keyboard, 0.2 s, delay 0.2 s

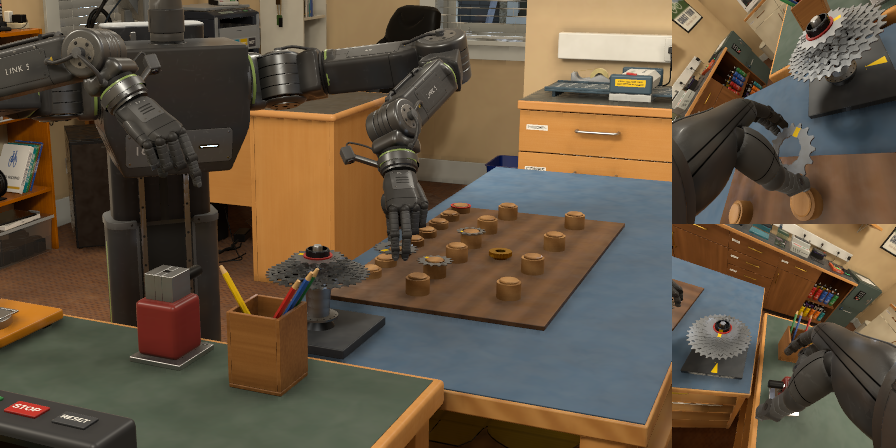R -219 310 1423, 22 96 20, 68 0 -74, 48, tips 12 -2 105, 12 80 105, 5 37 62, -8 34 55, -18 32 50. L 90 459 1574, 0 100 -2, -12 2 99, 63, tips 12 -2 104, 20 -78 105, 5 -78 105, -8 -35 50, -18 -34 45. Base. Camera 557, 0 26 97, 100 1 0

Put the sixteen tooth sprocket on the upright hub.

L> a14 r13 s15 e8 x15
